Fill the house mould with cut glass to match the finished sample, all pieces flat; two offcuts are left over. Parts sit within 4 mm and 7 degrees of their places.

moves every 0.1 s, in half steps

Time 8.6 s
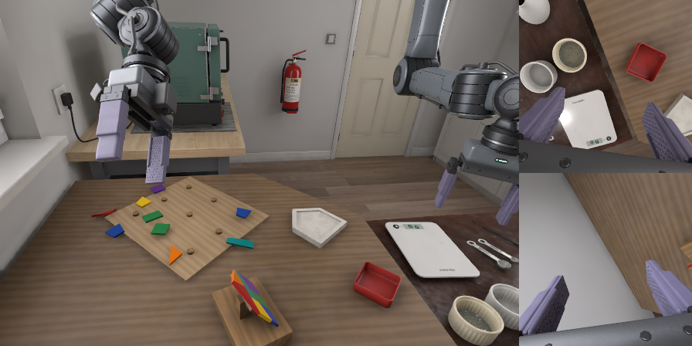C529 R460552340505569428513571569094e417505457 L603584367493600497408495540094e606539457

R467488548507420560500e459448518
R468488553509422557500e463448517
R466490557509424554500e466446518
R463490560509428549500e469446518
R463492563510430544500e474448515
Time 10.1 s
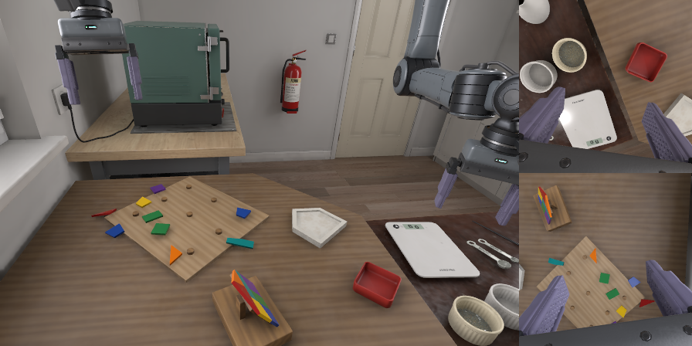C529 R434542385511596474405503469094e399468470 L603585367493600497408495540094e606539457

R486490526507480507500
R490494521505486504500
R492496513504490502500
R497498507
hold
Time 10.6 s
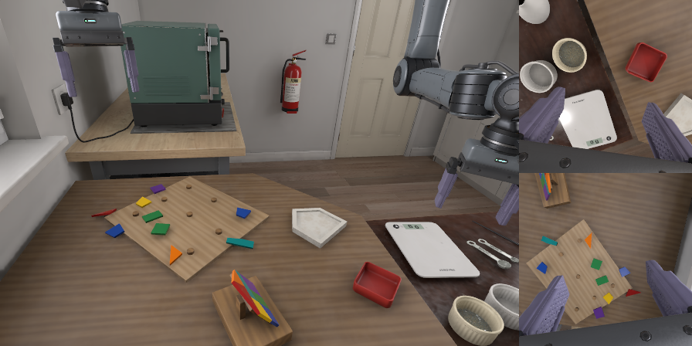C529 R431540391510598481411500454094e398465471 L603584367493600497408495540094e606539457

R500500500
hold
hold
R499514506500506500460
R499532513497514499460
R497552521496524498460
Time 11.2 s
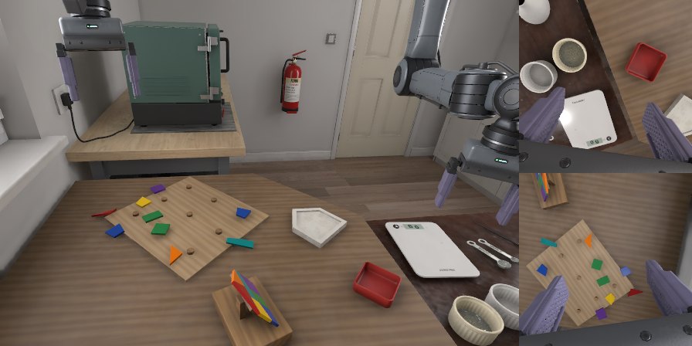C529 R431544392509598480409500459092e398463473 L603584367493600497408495540094e606539457

R496570529494532499460
R496590537492540498465
R494602542492546498500
R494608545490550499500
R494610545490550499500
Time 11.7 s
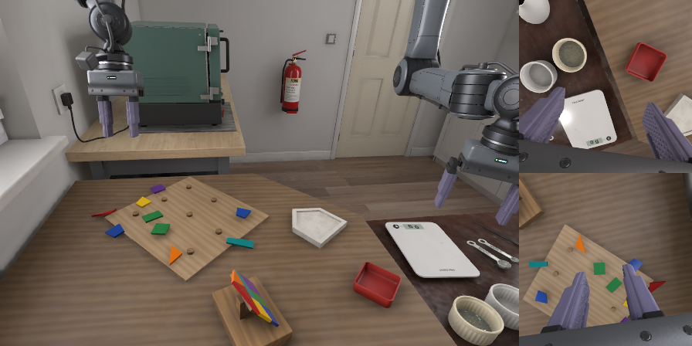C529 R429569402501596472400500497042e398460476 L603584367493600497408495540094e606539457

R492610546491550501500
R491608544489550502500
R494610545489550502500
R494610545491550504500
R494610545492550506500
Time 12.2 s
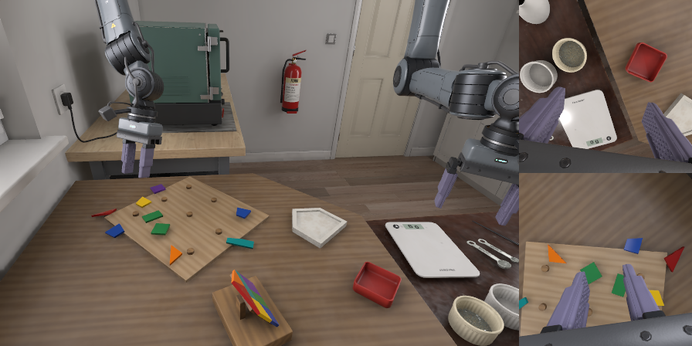C529 R427599415484593467410500544042e402480481 L603584367493600497408495540094e606539457

R495610544492550506500
R495600537493546504500
R496586529496538505500
R496562519496528505500
R501542512498518504500
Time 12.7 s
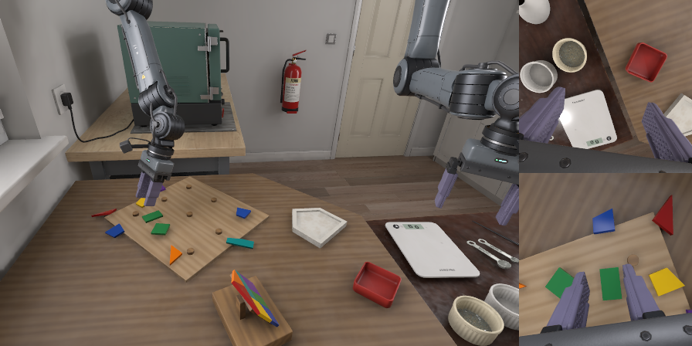C529 R426624424468590472434500575042e413503486 L603584367493600497408495540094e606539457

R499520506498508501500
hold
hold
hold
R502500499
hold
